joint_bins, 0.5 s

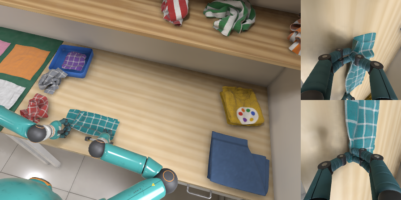R joints 75 66 -56 138 44 -85 83, 467 -145 809, 52 12 -84, 85 4 53, 0, tips 0 -8 144, 12 8 145, -12 9 145. L joints 93 53 -74 133 -138 91 101, 468 77 806, 55 -7 -84, 84 3 54, 0, tips 0 5 142, 12 -7 144, -12 -6 144. Torso joints 381. Base. Camera 109 -404 1842, 53 8 -84, 25 -97 6

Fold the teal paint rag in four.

129 132 124 133 127 129 132 0 128 128 128 128 128 128 128 128 128 127 128 128 132 127 131 131 0 128 128 128 128 128 128 128 128 128 128 128 128 128
